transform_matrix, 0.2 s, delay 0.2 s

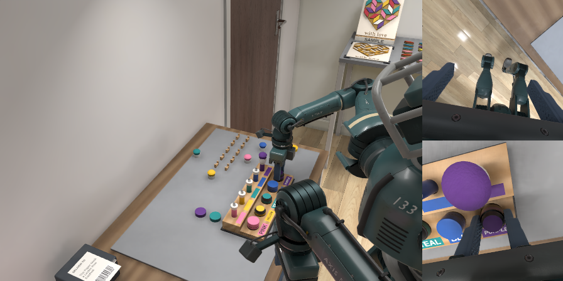R 215 -449 52, 0 0 -100, -54 -84 0, 33. L 376 153 286, 0 0 -100, 0 -100 0, 110. Base. Camera 556 577 913, -9 -82 -56, -99 12 -3
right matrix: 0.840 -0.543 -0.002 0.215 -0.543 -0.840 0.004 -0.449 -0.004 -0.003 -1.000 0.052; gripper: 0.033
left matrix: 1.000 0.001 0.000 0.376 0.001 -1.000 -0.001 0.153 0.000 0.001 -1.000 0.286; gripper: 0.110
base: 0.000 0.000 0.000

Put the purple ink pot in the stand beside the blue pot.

right matrix: 0.840 -0.543 0.000 0.216 -0.543 -0.840 0.005 -0.449 -0.003 -0.004 -1.000 0.042; gripper: 0.047
left matrix: 1.000 0.001 0.000 0.376 0.001 -1.000 -0.001 0.153 0.000 0.001 -1.000 0.287
